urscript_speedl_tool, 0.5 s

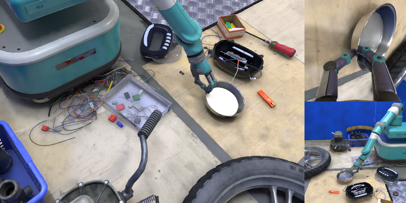R 250 716 553, 45 83 -34, 67 -56 -49, 0, tips 0 -7 121, 10 5 123, -10 5 123. Camera 760, 5 83 56, 100 -6 0

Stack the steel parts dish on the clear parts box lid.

speedl(in_tool([-0.016, 0.038, -0.084, -0.17, -0.37, 0.49]), a=5)
rq_move(255)
set_thumb([0.000, 0.009, -0.009])
set_index([0.000, -0.013, -0.010])
set_middle([0.000, -0.012, -0.011])
